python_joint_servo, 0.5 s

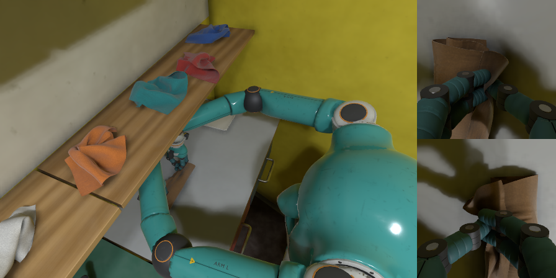R joints 90 38 -69 68 77 -82 -131, 612 -111 856, 12 1 -99, -99 0 -12, 0, tips 0 -3 145, 12 0 146, -12 0 146. L joints 89 26 -59 61 -113 88 50, 612 49 858, 13 0 -99, 99 0 13, 0, tips 0 9 146, 12 -4 147, -12 -4 147. Torso joints 452. Base. Camera 173 393 1659, 34 -61 -71, -91 -42 -7
right.servo_j([1.577, 0.657, -1.200, 1.187, 1.342, -1.423, -2.285])
right.gripper.move(0.000)
right.move_thumb(0.000, -0.003, 0.145)
right.move_index(0.012, 0.000, 0.146)
right.move_middle(-0.012, 0.000, 0.146)
left.servo_j([1.549, 0.459, -1.031, 1.068, -1.979, 1.535, 0.877])
left.gripper.move(0.000)
left.move_thumb(0.000, 0.009, 0.146)
left.move_index(0.012, -0.004, 0.147)
left.move_middle(-0.012, -0.004, 0.147)
torso.move(0.452)
base.move(0.000, 0.000, 0.000)

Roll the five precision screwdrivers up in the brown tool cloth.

right.servo_j([1.576, 0.637, -1.203, 1.142, 1.338, -1.410, -2.311])
right.move_thumb(0.000, 0.001, 0.143)
right.move_index(0.012, -0.004, 0.145)
right.move_middle(-0.012, -0.005, 0.145)
left.servo_j([1.553, 0.441, -1.035, 1.020, -1.982, 1.517, 0.852])
left.move_thumb(0.000, 0.000, 0.142)
left.move_index(0.012, 0.003, 0.144)
left.move_middle(-0.012, 0.003, 0.144)
